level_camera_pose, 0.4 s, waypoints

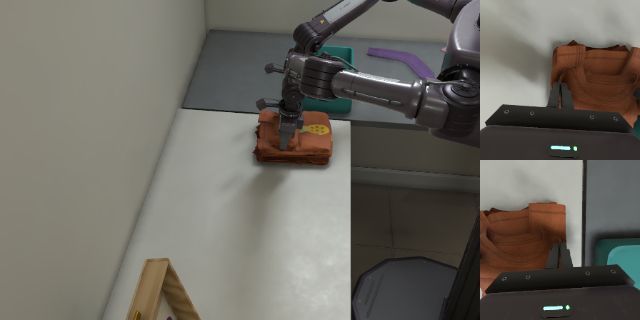R 137 1182 1581, -18 98 1, 10 1 99, 3. L 119 1177 1406, -10 99 2, 10 -1 100, 3. Base. Camera 1245, -1 66 75, 100 1 0
R534796645482598501510501599003 L530794602490599502510499600003 B500500500

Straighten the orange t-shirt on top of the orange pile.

R534796645483598501510500599000 L530796601490599501510500600001
